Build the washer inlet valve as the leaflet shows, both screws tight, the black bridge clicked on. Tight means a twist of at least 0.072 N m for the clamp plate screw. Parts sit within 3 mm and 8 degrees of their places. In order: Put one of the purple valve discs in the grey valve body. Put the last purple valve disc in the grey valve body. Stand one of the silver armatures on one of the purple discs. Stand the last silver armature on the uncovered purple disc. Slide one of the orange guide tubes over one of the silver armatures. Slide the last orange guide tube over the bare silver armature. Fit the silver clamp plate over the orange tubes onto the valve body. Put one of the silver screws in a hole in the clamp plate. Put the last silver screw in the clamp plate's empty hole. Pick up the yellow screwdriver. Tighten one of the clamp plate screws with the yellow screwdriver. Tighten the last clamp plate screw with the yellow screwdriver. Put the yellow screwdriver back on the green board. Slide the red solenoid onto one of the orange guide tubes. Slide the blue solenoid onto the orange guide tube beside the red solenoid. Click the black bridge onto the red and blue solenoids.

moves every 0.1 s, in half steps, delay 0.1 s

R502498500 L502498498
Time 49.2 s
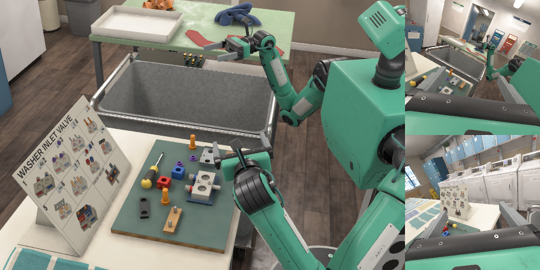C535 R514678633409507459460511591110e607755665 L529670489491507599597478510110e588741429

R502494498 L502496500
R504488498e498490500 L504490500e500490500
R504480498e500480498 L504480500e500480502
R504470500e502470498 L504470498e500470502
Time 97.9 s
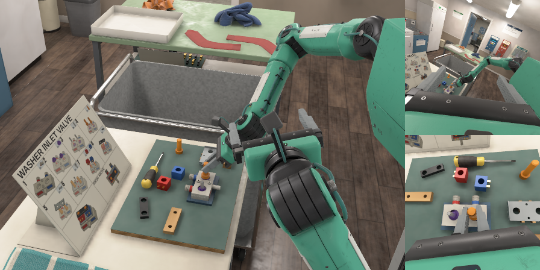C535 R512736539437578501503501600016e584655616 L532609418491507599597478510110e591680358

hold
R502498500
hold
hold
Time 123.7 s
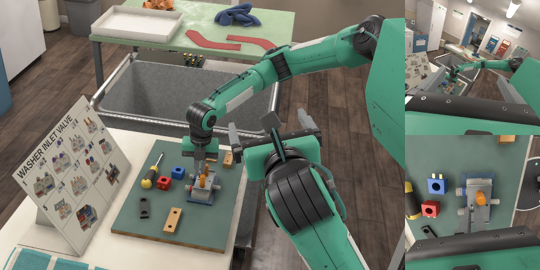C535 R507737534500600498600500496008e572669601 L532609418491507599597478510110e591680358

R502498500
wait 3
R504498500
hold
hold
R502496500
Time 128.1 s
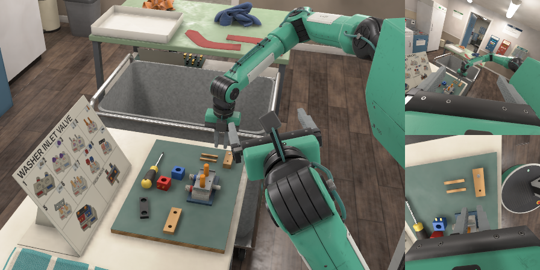C535 R528732567500600499598500482019e592639624 L532609418491507599597478510110e591680358

R542542560500508500500
R524542532
R512532512
R506516502
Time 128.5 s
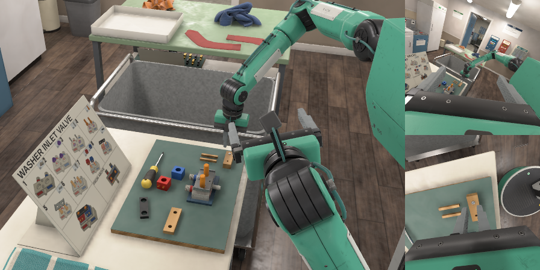C535 R534741575500600498598499478019e594634626 L532609418491507599597478510110e591680358

hold
R502498498
hold
hold
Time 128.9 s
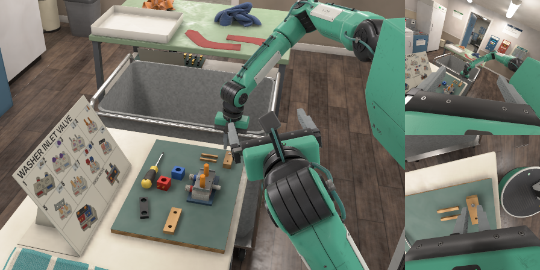C535 R534742576500600499598499478019e594635626 L532609418491507599597478510110e591680358

hold
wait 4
R506510496
R508520496
R506524498
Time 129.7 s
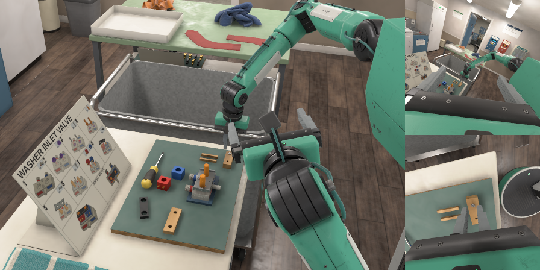C535 R534744575500600498598499478019e594637625 L532609418491507599597478510110e591680358

R502522500
R502514498
R502504498
hold
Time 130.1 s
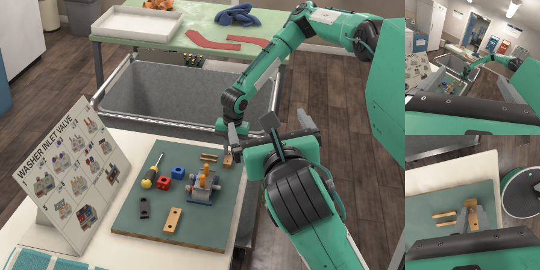C535 R534748575500600498598499478019e594640625 L532609418491507599597478510110e591680358

hold
R502498498502500500488
hold
hold
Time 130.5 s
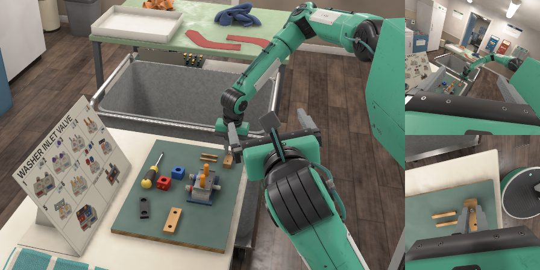C535 R534748575501600499598499478008e594640625 L532609418491507599597478510110e591680358

hold
hold
R502498500500500502497
hold
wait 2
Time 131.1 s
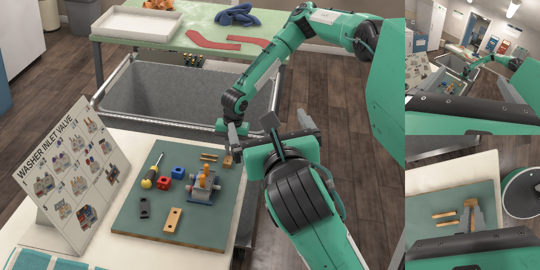C535 R534748575500600499598500478008e594640625 L532609418491507599597478510110e591680358

R502474498
R500450494
R492434474500498500500
R484430450500494500500
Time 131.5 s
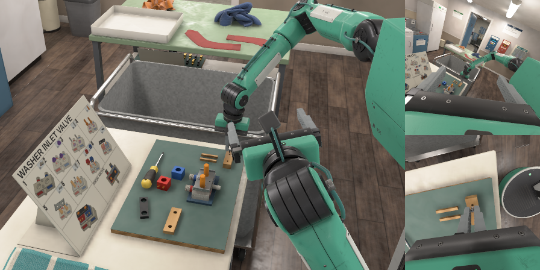C535 R533739573500600499598500479008e594635626 L532609418491507599597478510110e591680358

R476438430500492500500
R468450418498490498500
R466462412498488498500
R466470410500488500500
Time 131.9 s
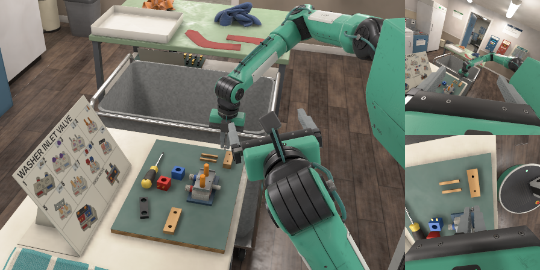C535 R527728557501600498599499486008e589645621 L532609418491507599597478510110e591680358

R466480406500488500500
R464492408500488500500
R468518416500490500500
R476544430500492500500
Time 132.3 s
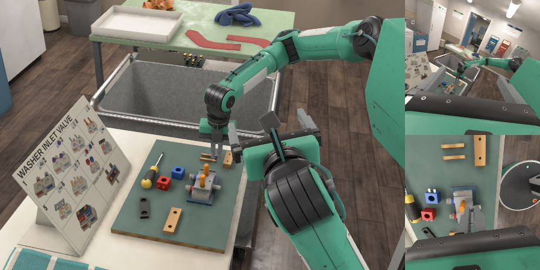C535 R518727537501600499600499495008e578663609 L532609418491507599597478510110e591680358

R488552458
R496546484500498502500
R502528498
R504512500
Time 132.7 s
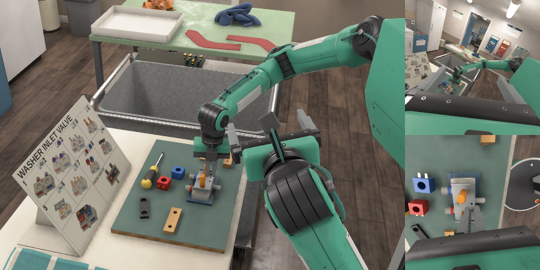C535 R516737532501600499600499497008e576670603 L532609418491507599597478510110e591680358

hold
hold
hold
hold
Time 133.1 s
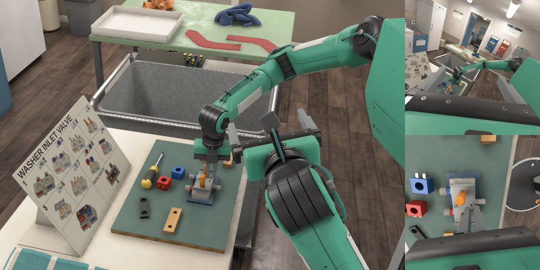C535 R516738531500600499600500497008e576670603 L532609418491507599597478510110e591680358

hold
hold
R502498502
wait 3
R502500500
R500504500
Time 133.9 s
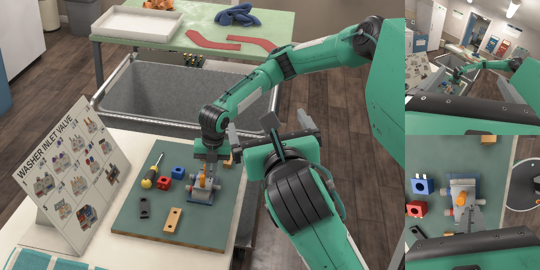C535 R516738532500600499600500497008e576670603 L532609418491507599597478510110e591680358

R500508500502500500500
R500508500
R500508500
R502510500
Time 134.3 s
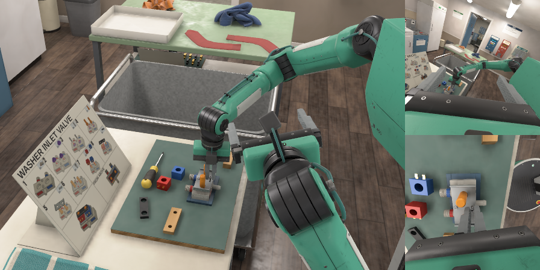C535 R516740532500600499600500497008e576671603 L532609418491507599597478510110e591680358

R502510500
R502508500
R502506500
hold
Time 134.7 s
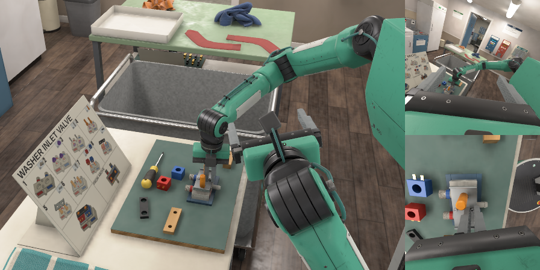C535 R516742532500600499600500497008e576671602 L532609418491507599597478510110e591680358

hold
hold
R502500500500500500505
hold
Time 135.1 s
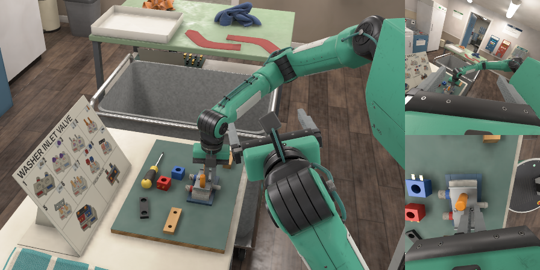C535 R516742532500600499600500497013e576671602 L532609418491507599597478510110e591680358

hold
hold
hold
R504490498
R504482498
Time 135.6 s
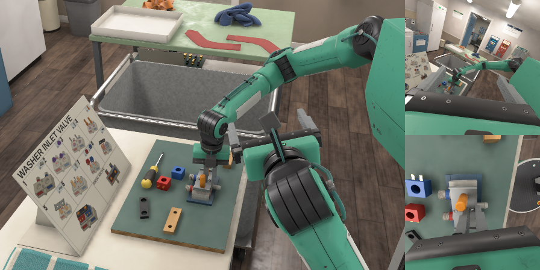C535 R516742532501600499600499497013e576671602 L532609418491507599597478510110e591680358

R502484500
hold
R500496500
hold
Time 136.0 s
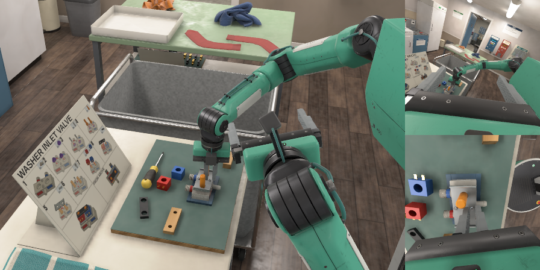C535 R516740532500600499600500497013e576671603 L532609418491507599597478510110e591680358

hold
hold
R502476500500500502527
R494452500
R470438504500502500500
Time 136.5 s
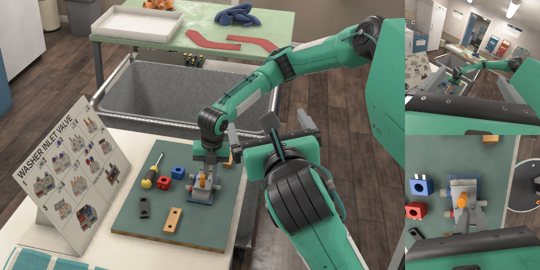C535 R516737532500600499600500497034e576669603 L532609418491507599597478510110e591680358

R446438506500506498500
R424458508500508500500
R410482510498510500500
R406498512498512500500
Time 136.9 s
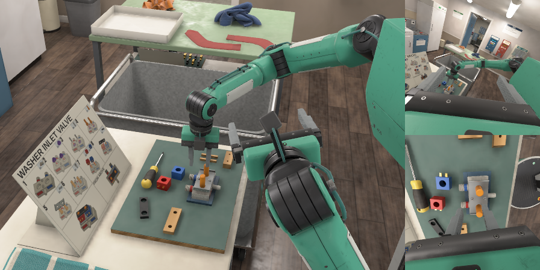C535 R502727534500600499600500493040e568668598 L532609418491507599597478510110e591680358

R406506510500512500500
R408516510500510502500
R408522510500510502500
R412532510500510502500
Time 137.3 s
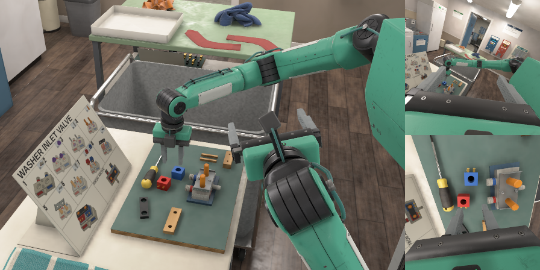C535 R481729536501600498599499484040e557670587 L532609418491507599597478510110e591680358

R422540510500508502500
R452544506502506502500
R482542502
R498528502
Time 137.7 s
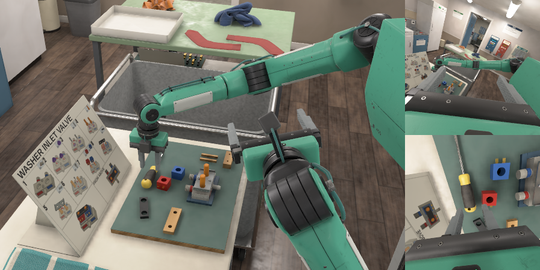C535 R466738538501600499598499479040e551672577 L531609418491507599597478510110e591680358

R502510500
R502500500
R502500500
hold
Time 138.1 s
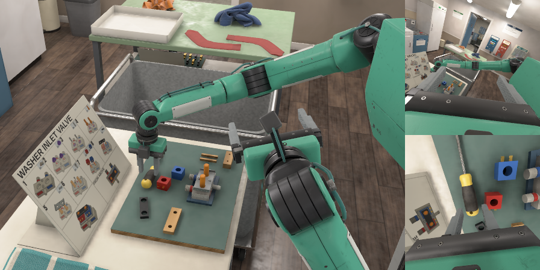C535 R466741538500600499598500479040e551672576 L532609418491507599597478510110e591680358

hold
R500518500
R498540502500498502500
R500548500
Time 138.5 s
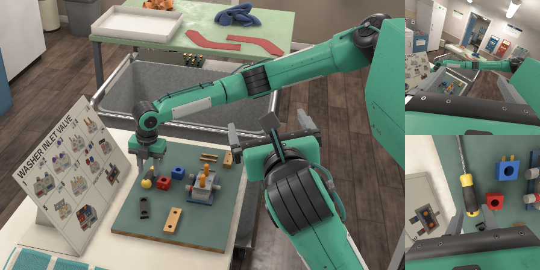C535 R466744538500600499598500479040e551673574 L532609418491507599597478510110e591680358

R502542498
R502526500
R502510500
hold
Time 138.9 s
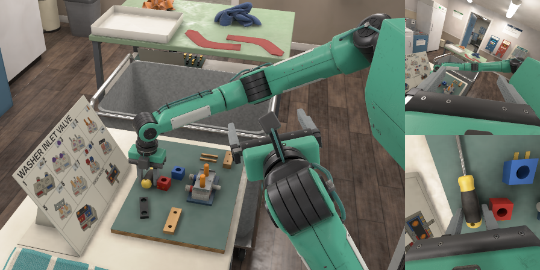C535 R465752538499600499598500480040e551675572 L532609418491507599597478510110e591680358

hold
hold
hold
R502496500
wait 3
R502498500500500500497
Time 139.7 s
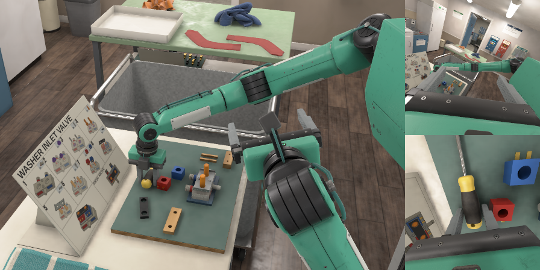C535 R465752538499600499598500480040e551675572 L532609418491507599597478510110e591680358

hold
R502496498500500500497
hold
R504498500500500500497
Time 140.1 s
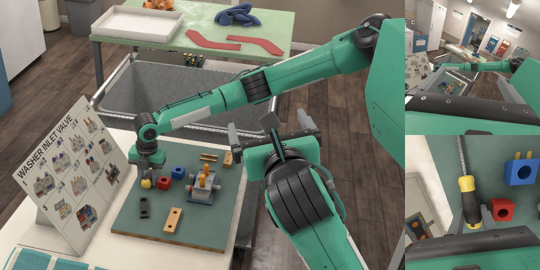C535 R465752538500600499598500480034e551675572 L532609418491507599597478510110e591680358

R504498500
R504498500500500500497
hold
hold
R502498500500500500497
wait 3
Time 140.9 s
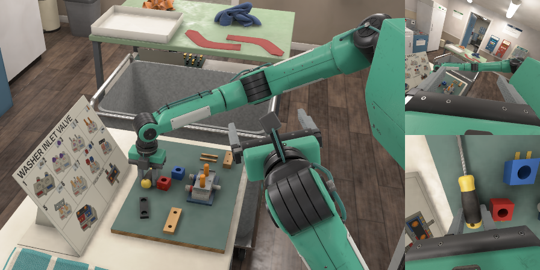C535 R465752538500600499598500480033e551675572 L532609418491507599597478510110e591680358

R506474500
R512450498498500500500
R530430494492500502500e518482548
R552422490486500504500
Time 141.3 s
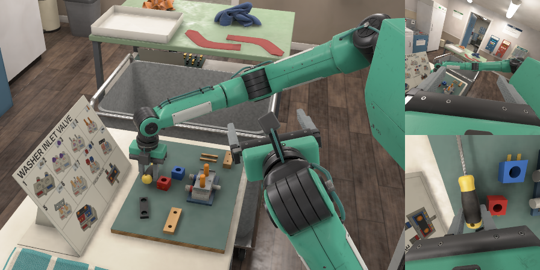C535 R468743537499600496598500480033e553673578 L531609418491507599597478510110e591680358

R570424486480500504500
R582432480474500504500
R586442478470500506500
R590448476468498506500
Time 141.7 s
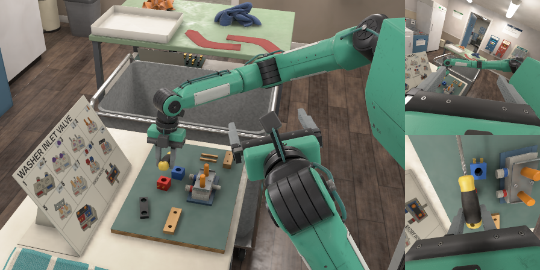C535 R484729534495598479598501479033e567671595 L532609418491507599597478510110e591680358

R594452474468498506500
R596456474466500506500
R598464474464500506500
R600474476466498506500
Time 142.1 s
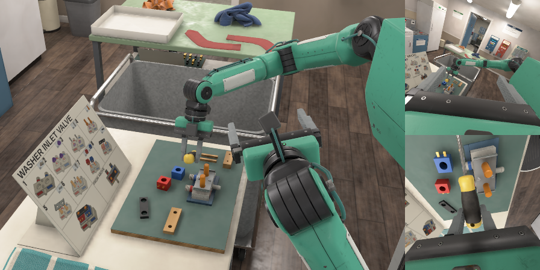C535 R505720529491589455598500480033e584665611 L532609418491507599597478510110e591680358

R598492476468498506500
R590508478470500506500
R562526484482500502500
R530538494494500500500
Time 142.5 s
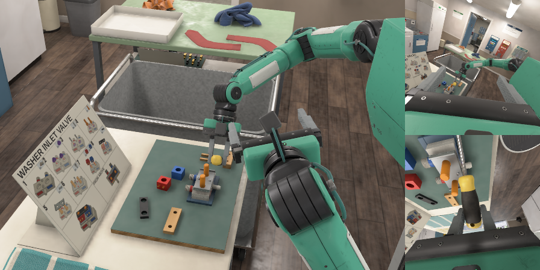C535 R523721525488578438598500480033e598658619 L532609418491507599597478510110e591680358

R512532504498498500500
R506518512
R506506512
R508498510502500500500
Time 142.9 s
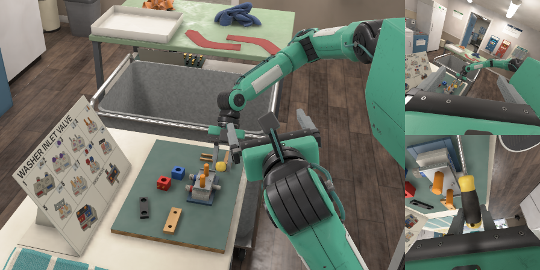C535 R524726526488577438598499481033e600659619 L531609418491507599597478510110e591680358

R508484518510500498500
R508470530520500496500
R508462544528500494500
R512458554534500494500
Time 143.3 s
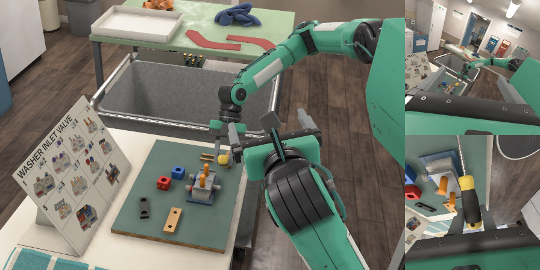C535 R526721533491585448598499481033e598651622 L532609418491507599597478510110e591680358

R514460560536500494500
R516464560534500494497
R516474562534500492497
R516482562534500492497
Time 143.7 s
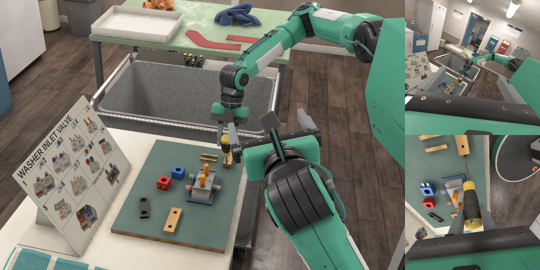C535 R528714546495596472598499480032e595637625 L532609418491507599597478510110e591680358

R514490562534500494500
R514496558532500494500
R514500548526500494500
R510504534518500496500
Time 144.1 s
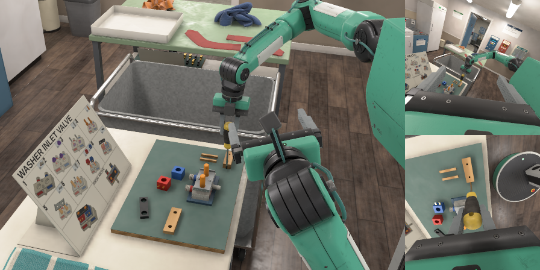C535 R530713558499600493598499480032e594633626 L532609418491507599597478510110e591680358

R508504520510498498500
R506504510506498498500
hold
hold
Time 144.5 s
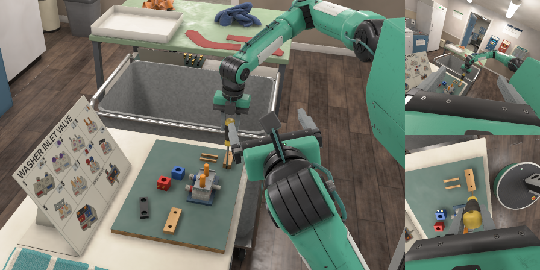C535 R531713561500600498598499481032e594633626 L532609418491507599597478510110e591680358

R504504498500500500490
R504504498500500500490
R504504498500500500490
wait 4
R502480496500498500500
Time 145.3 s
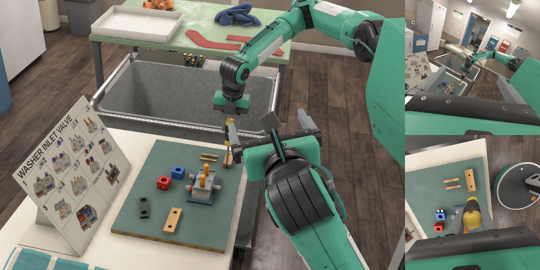C535 R531713561500600499598499481031e594633626 L532609418491507599597478510110e591680358

R498456490500492500500
R488446472500466500500
R482450456500440500500
R478458448498428500500
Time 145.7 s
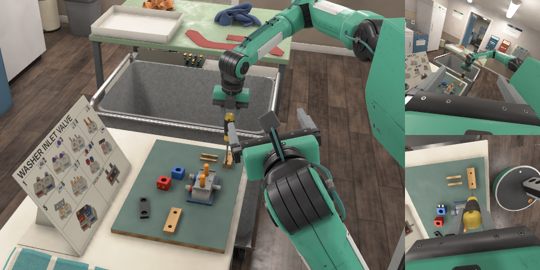C535 R529705558501600499600499498031e591637624 L532609418491507599597478510110e591680358

R478466450498426500500
R478472452500426500500
R478474454500426500500
R478476452500424502500
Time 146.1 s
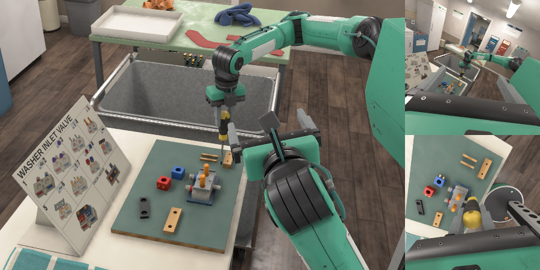C535 R523698547501600499585500552031e583650617 L531609418491507599597478510110e591680358

R478482452498424502500
R478488452498426500500
R480496454500430500500
R484514464500450502500
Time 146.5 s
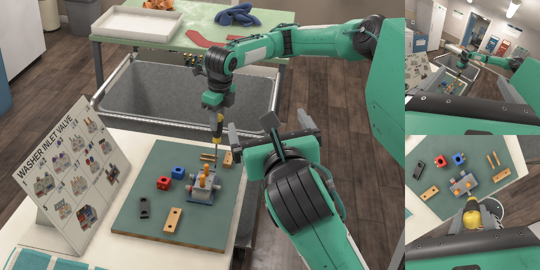C535 R518695537501600499544500590031e573656609 L532609418491507599597478510110e591680358

R492528476500474502500
R498522490500490502500
R502508496498496500500
hold
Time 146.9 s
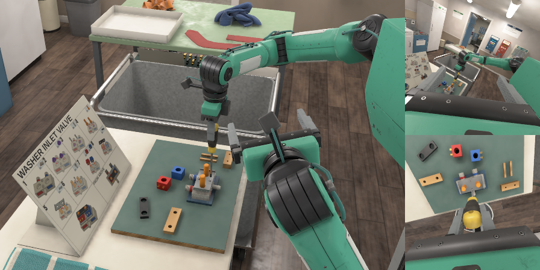C535 R516699533500600499526501596031e571659607 L532609418491507599597478510110e591680358

R502498500500500500500
hold
hold
R502502500
R500508500502500500500
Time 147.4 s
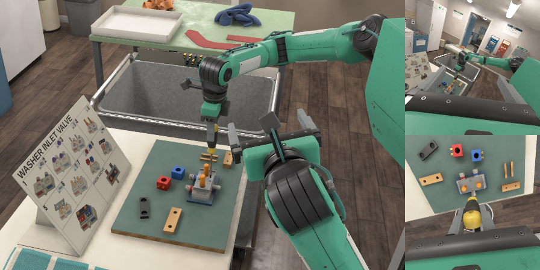C535 R516700533501600499526501597031e571659607 L532609418491507599597478510110e591680358

R502510500
R502508498
R502506498500504500500
R504504500500510500500
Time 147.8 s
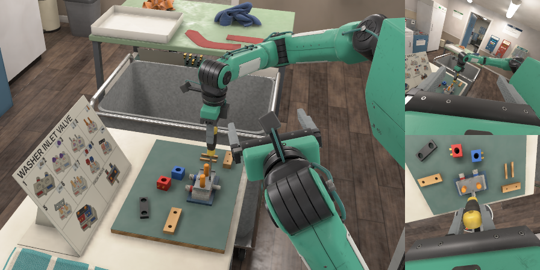C535 R515702532501600499527500596031e571660606 L532609418491507599597478510110e591680358

R504504500500526500500
R504506500500544500500
R502506500500552498500
R502506500500554498500
